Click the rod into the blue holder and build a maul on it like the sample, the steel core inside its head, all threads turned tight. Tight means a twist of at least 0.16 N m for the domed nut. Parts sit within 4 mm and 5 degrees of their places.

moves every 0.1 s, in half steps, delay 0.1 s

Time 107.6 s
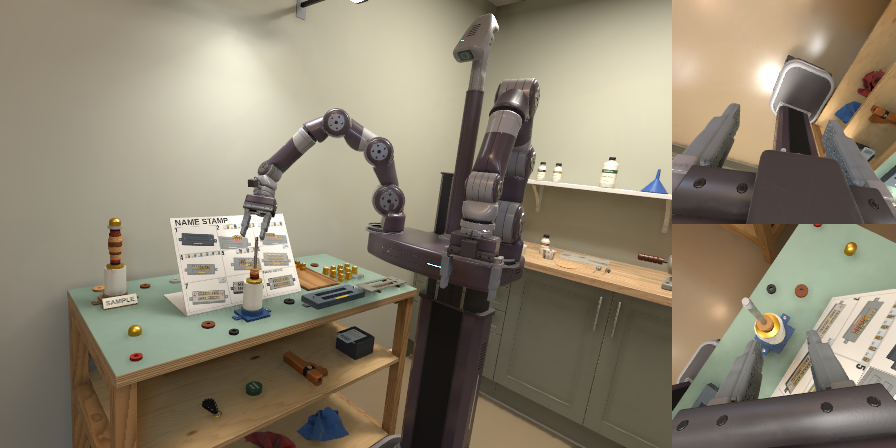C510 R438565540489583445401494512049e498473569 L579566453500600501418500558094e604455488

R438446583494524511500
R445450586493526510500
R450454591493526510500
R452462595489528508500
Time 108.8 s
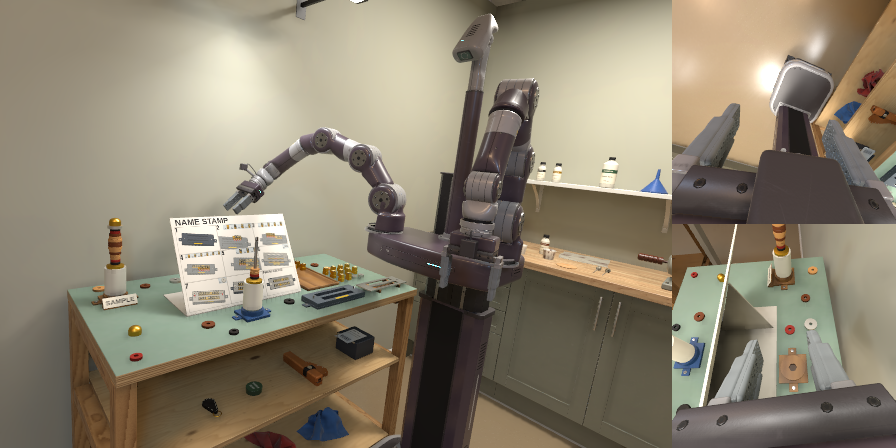C510 R406559597446564445426495567049e490488599 L579566453500600501418500558094e604455488

R480596551491522504500
R486602544494520503500
R490604540496520503500
R495608536497520501500
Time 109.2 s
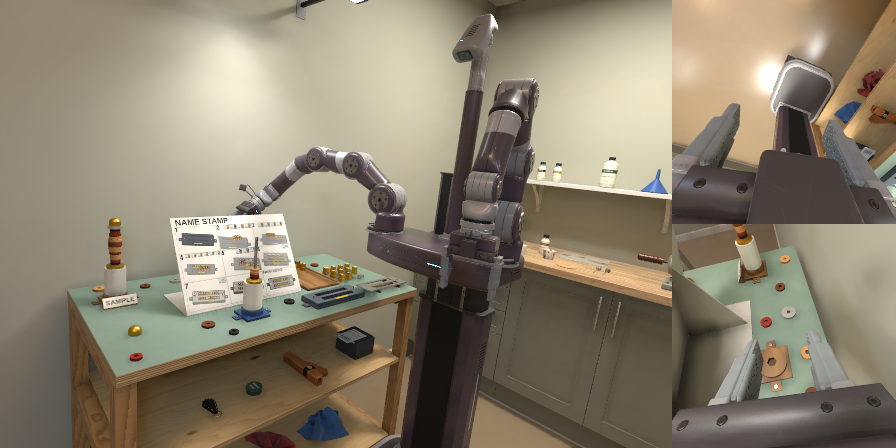C510 R401579608437559449437499577049e486505607 L579566453500600501418500558094e604455488

R500606534498518499500
R506600528500516500500
R509590521502514501500
R510572515502512501500
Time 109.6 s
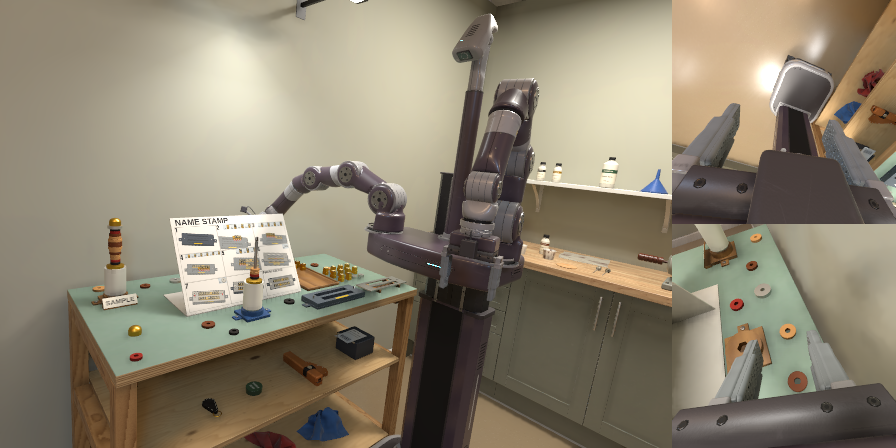C510 R400601616432558456446501584049e484523611 L579566453500600501418500558094e604455488

R509552509503510499500
R507526504
hold
hold
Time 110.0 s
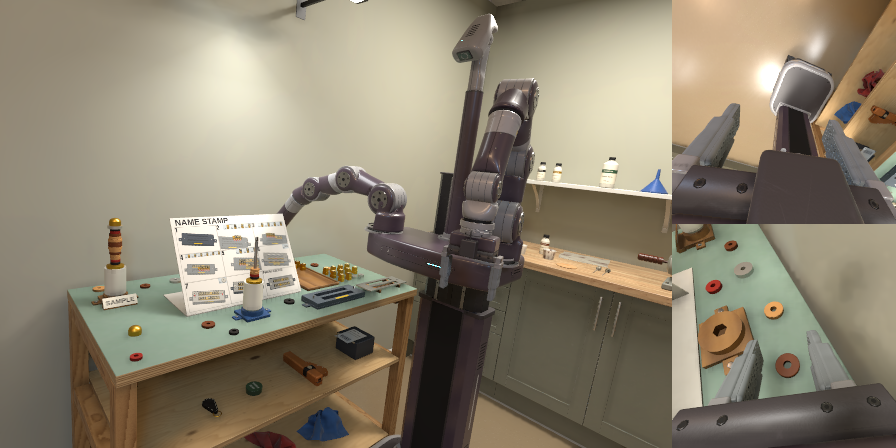C510 R402612618429559461452500588049e485531611 L579566453500600501418500558094e604455488

R501498498
R501502498
R502518496
R501534494
